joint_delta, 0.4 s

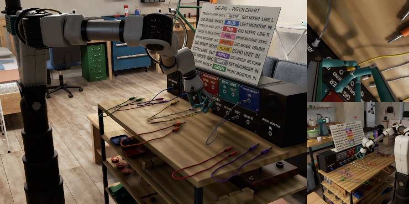R joints 93 44 -121 101 61 -52 -40, 685 -231 18, 38 0 -92, -34 93 -14, 28, tips 0 -10 175, -38 -22 122, -7 4 173. Torso joints 411. Base. Camera -212 -1421 569, 45 84 -31, 88 -48 -2

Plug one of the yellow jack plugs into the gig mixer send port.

R500487502472528508461485t500502500i500501500m503497498 B500500500
